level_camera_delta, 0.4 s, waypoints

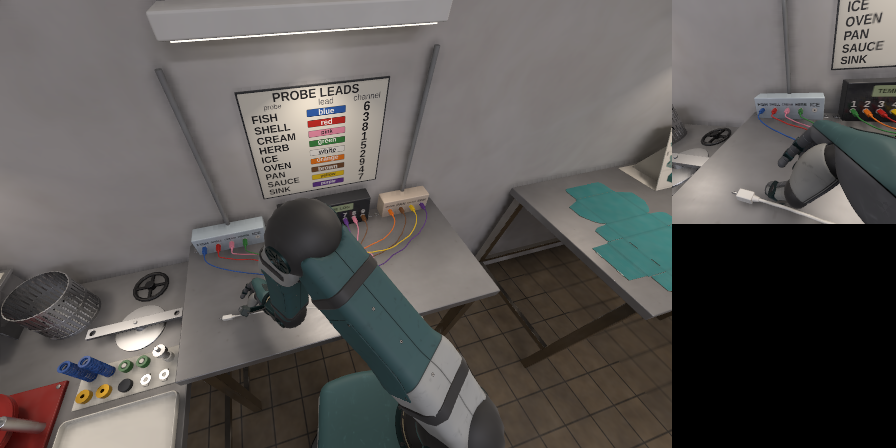R -277 745 357, -70 71 -10, -14 1 99, 13, tips 15 27 124, 16 67 126, 6 43 74. Base. Head 0 48. Camera 1661, 0 74 67, 100 0 0

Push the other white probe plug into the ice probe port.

R510510489503497498499t500500500i500499500m500500500 E500499
